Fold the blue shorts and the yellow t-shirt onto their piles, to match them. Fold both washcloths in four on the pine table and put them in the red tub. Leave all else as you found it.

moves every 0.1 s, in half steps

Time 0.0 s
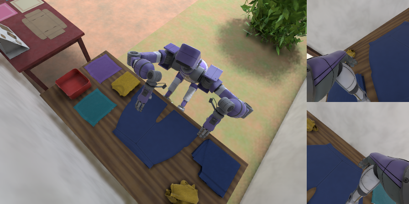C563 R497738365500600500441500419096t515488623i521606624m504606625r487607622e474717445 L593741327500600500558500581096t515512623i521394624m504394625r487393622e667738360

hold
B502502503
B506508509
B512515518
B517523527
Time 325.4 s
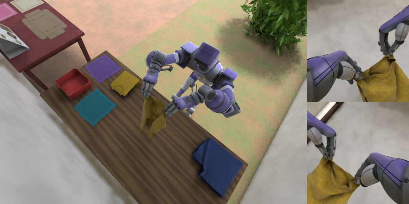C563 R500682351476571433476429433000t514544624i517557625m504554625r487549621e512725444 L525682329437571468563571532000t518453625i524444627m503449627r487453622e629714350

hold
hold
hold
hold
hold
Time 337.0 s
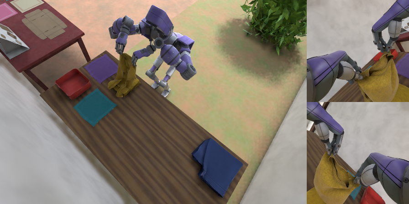C563 R450724464486590459471457415000t514544624i517557625m504554625r487549621e425744541 L475724442461590481581543540000t518453625i524444627m503449627r487453622e573724425

R522532523511500497500 L522532525505500489500e510496501
R522532523511500497500e496496513 L521532527505500489500
R520530523509498497500e492492527 L520530525505502491500
R517522520507498496500e494494519 L515524519504502493500
R513516514507500498500 L511516514504500495500
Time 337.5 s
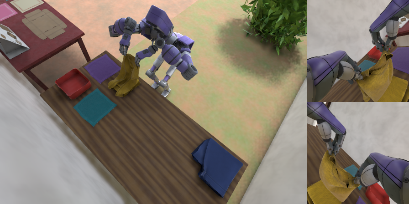C563 R456732470489594467471465411000t514544624i517557625m504554625r487549621e423743545 L481732448468594485584535541000t518453625i525444627m503449627r487453622e575724425

R507508506504500499500 L507508506501500496500
R501502502
hold
hold
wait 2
R503500503502500499500e498492506 L503500505501500496500
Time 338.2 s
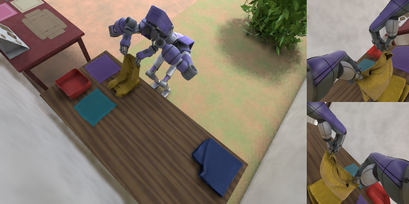C563 R456732471489594468471466411000t514544624i517557625m504554625r487549621e423743545 L481732449469594485585534541000t518453625i525444627m503449627r487453622e575724425

R508500509505500497500e498486508 L507500511504500495500
R512500516507500496500e500478508 L512500516504500493500
R517502520509500497500e500476508 L517500522505500491500
R519502520511500497500e499470512 L517500522505500489500
R519502520512500495500e500466515 L517500522505500489500
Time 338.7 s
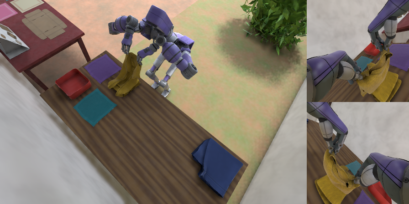C563 R460733475492596475470474408000t514544624i517557625m504554625r487549621e423737548 L485733453476596489587526542000t518453625i525444627m503449627r487453622e574721426

R517500520510500495500e502466515 L517500520505500489500
R517500520509500497500e501466517 L517502522503500488500
R519502520511498497500e502472509 L517504522505500491500
R519504520509498497500e503476509 L517504520505500491500e499492502
R514504515507500496500e504480507 L514502515504500493500
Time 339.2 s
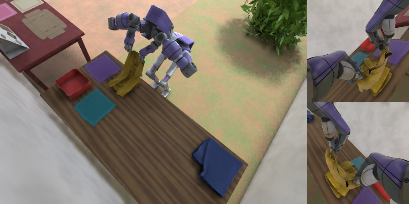C563 R465734481495599484470483406000t514544624i517557625m504554625r487549621e424729551 L490734459485599493589517543000t518453625i525443627m503449627r487453622e573718427

R509502511507500498500e502484507 L509500511502500494500
Re503488503 L505500506501500496500
hold
hold
hold
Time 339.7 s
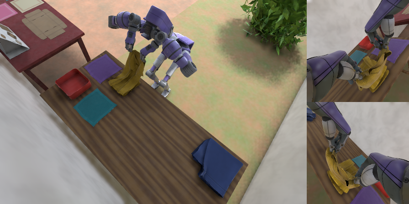C563 R466734483496599487469486406000t514544624i517557625m504554625r487549621e424727552 L491734461488599494589514543000t518453625i525444627m503449627r487453622e572717427

hold
hold
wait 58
R493502494 L493502494
R484502489 L484504489
R476504482500502500500 L476506482
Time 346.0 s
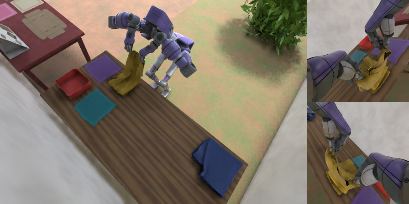C563 R464734481496599487469486406000t514544624i517557625m504554625r487549621e424728552 L489734459488599494589513543000t518453625i524444627m503449627r487453622e571718427

R471508479 L471506479
R469510478 L469508478
R468508480 L467510478
R470510483500502500500 L467512478500502500500
R470510483 L468510480
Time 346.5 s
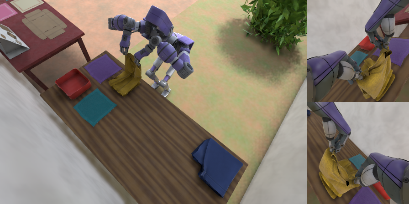C563 R456737475496599487468487406000t514544624i517557625m504554625r487549621e423732553 L480737453488599495590513543000t518453625i525444627m503449627r487453622e567721426

R472512483500502500500 L468512482500502500500
R469514485502504499500 L467514484501504498500
R470516487502504499500 L467516484501504496500
R470518487502504499500 L467518484e479504502
R470518487502504499500 L467518484501504498500e483504501
